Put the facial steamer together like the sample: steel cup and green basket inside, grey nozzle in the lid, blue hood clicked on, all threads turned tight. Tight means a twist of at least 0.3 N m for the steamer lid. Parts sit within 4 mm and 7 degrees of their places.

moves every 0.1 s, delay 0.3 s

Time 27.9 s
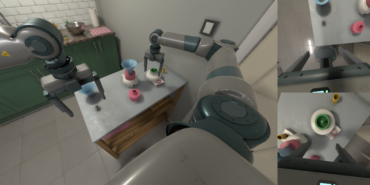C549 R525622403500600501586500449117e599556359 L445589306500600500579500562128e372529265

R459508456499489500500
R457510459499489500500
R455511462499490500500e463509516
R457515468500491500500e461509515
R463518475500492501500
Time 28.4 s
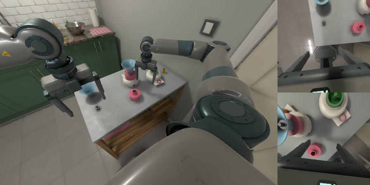C549 R510625383500600501593500462117e592559363 L445589306500600500579500562128e372529265

R474519483500493501500
R487517491
R495512497
R500506499500500500500
hold
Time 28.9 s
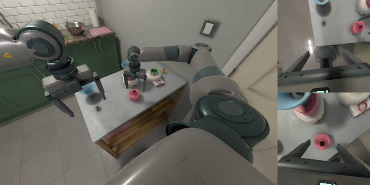C549 R493633370500600500597500475117e578564369 L446590306500600500579500562128e372530265

hold
hold
hold
hold
hold
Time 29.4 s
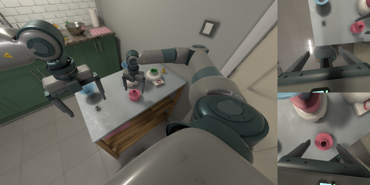C549 R492636369500600500597500477117e576566369 L446590306500600500579500562128e372530265

R500506499
R500513499
R500521498
R500523499
R500522498
R500518499
R500512499
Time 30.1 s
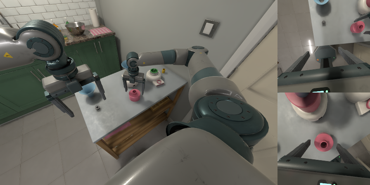C549 R492640370500600500597500477117e576567369 L446590306500600500579500562128e372530265

R500507499
R499503499
hold
hold
R500499499500500500465
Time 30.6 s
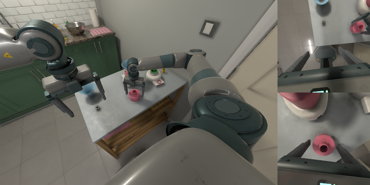C549 R492648369500600500597500477117e576571368 L446590306500600500579500562128e372530265

hold
hold
hold
hold
hold
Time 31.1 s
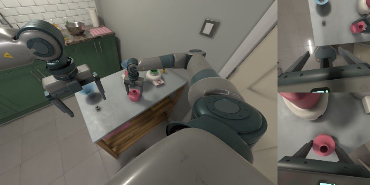C549 R492649370500600500597500477090e576571368 L446590306500600500579500562128e372530265

R502489499500498500500
R504479500501496500500
R513468506501494500500
R524464512501493500500
R534464520501491500500
R540466525501490500500
R542470531502490499500
